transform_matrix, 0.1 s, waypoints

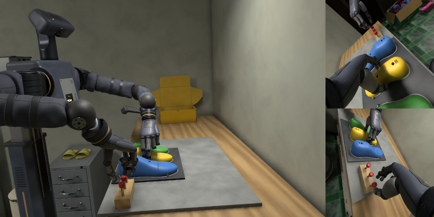R 423 -382 107, 0 0 -100, 64 77 0, 27, tips 15 25 124, 24 68 126, 6 68 125, -10 40 66, -21 39 59. L 455 -91 58, 1 1 -100, -10 99 1, 55, tips 15 -12 124, 23 -82 125, 6 -82 126, -10 -40 65, -21 -39 58. Camera 608 -1006 402, -8 98 -17, 100 7 -6
right matrix: -0.769 0.639 0.002 0.423 0.639 0.769 -0.002 -0.382 -0.003 0.000 -1.000 0.107; gripper: 0.027; thumb: 0.015 0.025 0.124; index: 0.024 0.068 0.126; middle: 0.006 0.068 0.125; ring: -0.010 0.040 0.066; little: -0.021 0.039 0.059
left matrix: -0.995 -0.102 0.007 0.455 -0.102 0.995 0.013 -0.091 -0.009 0.012 -1.000 0.058; gripper: 0.055; thumb: 0.015 -0.012 0.124; index: 0.023 -0.082 0.125; middle: 0.006 -0.082 0.126; ring: -0.010 -0.040 0.065; little: -0.021 -0.039 0.058

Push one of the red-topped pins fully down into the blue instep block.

right matrix: -0.777 0.630 0.004 0.423 0.630 0.777 0.002 -0.382 -0.002 0.004 -1.000 0.097; gripper: 0.028; ring: -0.010 0.041 0.066
left matrix: -0.994 -0.110 0.018 0.455 -0.110 0.994 0.004 -0.091 -0.018 0.002 -1.000 0.076; index: 0.024 -0.081 0.125; little: -0.021 -0.039 0.060
